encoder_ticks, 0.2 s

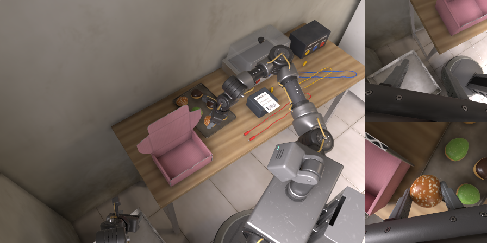R joints 108 42 -102 121 -71 -6 -36, 526 -233 111, 32 14 -94, 41 -91 0, 56. L joints 92 65 -65 109 -84 18 -101, 512 347 201, 26 -46 -85, -87 -50 0, 68. Torso joints 653. Base. Camera 102 456 1362, 36 -41 -84, -80 -59 -6
3272,2531,884,3424,1240,1983,1639,56,3097,2790,1311,3289,1095,2248,903,68,653,0,0,2048

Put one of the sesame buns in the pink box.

3308,2460,869,3477,1257,1982,1734,56,3098,2789,1311,3288,1094,2248,903,68,652,0,0,2048
